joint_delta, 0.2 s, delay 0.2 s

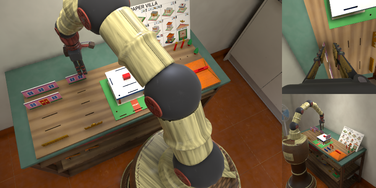R joints 9 39 26 72 0 43 -64, 699 -99 154, -1 0 -100, -82 57 1, 28. Torso joints 329. Base. Camera 120 173 984, 27 -39 -88, -76 -65 6

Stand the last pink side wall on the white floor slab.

R472596478411508508424500 B500500500
